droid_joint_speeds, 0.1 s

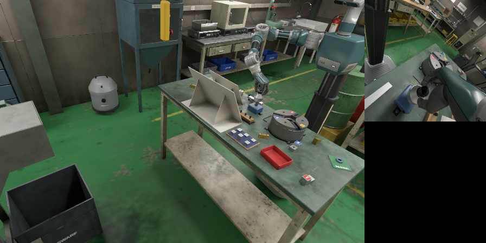R joints 92 53 -111 97 -52 62 97, 457 -146 973, -2 -1 -100, -35 94 0, 33, tips 15 23 124, 24 70 125, 6 71 125, -10 40 66, -21 39 59. Torso joints 778. Base. Camera 1560 752 1618, -41 -71 -58, -89 46 6

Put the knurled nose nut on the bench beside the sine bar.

[0.43, 0.34, -0.59, 0.66, -0.79, -1.27, 2.01, 0.66, 0.000, 0.000, 0.000, 0.000, 0.000, 0.000, 0.000, 0.000, 0.000, 0.000, 0.000, 0.000, 0.000, 0.000, 0.000, 0.007, 0.000, 0.000, 0.00]
